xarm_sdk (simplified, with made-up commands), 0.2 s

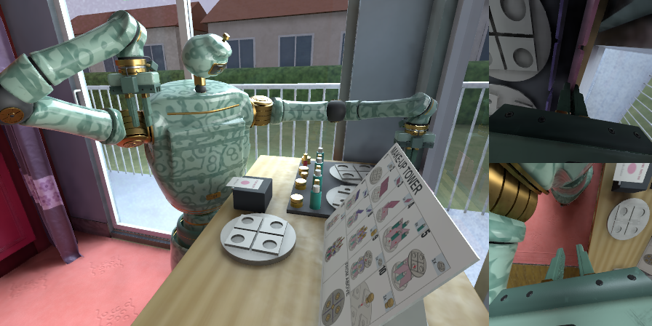R 272 -219 331, 0 0 -100, 50 87 0, 23. L 514 623 98, 1 0 -100, 72 69 1, 4. Base. Camera 989 -305 469, -82 44 -37, 49 87 -4
right.set_servo_cartesian([271.8, -219.0, 330.5, 179.8, 0.1, 150.1])
right.set_gripper_position(180)
left.set_servo_cartesian([514.2, 623.0, 97.6, 179.5, 0.3, 133.9])
left.set_gripper_position(28)
base.move(0.0, 0.0, 0.0)

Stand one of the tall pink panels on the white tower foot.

right.set_servo_cartesian([271.9, -218.9, 330.4, 179.8, 0.0, 150.1])
left.set_servo_cartesian([514.7, 622.1, 111.3, 179.4, 0.3, 133.9])
left.set_gripper_position(0)
base.move(0.1, 0.1, 0.0)
